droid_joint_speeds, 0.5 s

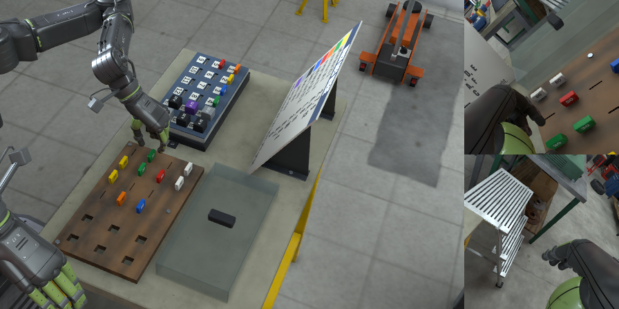R joints 114 36 -72 63 -104 94 -156, 597 -273 282, 0 0 -100, 100 0 0, 96, tips 15 -12 123, 21 106 124, 4 106 125, -13 107 122, -28 104 102. L joints 93 64 -81 125 64 -83 65, 457 246 50, 0 0 -100, -100 -8 0, 20, tips 15 -22 124, 15 -71 125, 6 -43 74, -10 -40 66, -22 -39 59. Torso joints 245. Camera 1019 -614 1138, -26 63 -73, 89 45 7

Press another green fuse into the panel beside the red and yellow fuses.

[0.00, 0.00, 0.00, 0.00, 0.00, 0.00, 0.00, 0.00, 0.000, 0.000, 0.000, 0.000, 0.000, 0.000, 0.000, 0.000, 0.000, 0.000, 0.000, 0.000, 0.000, 0.000, 0.000, -0.08, 0.01, -0.03, 0.03, -0.09, 0.06, 0.04, 0.86, -0.001, -0.011, 0.000, 0.000, 0.009, 0.000, 0.000, 0.000, 0.000, 0.000, 0.000, 0.000, 0.000, 0.000, 0.000, 0.000]
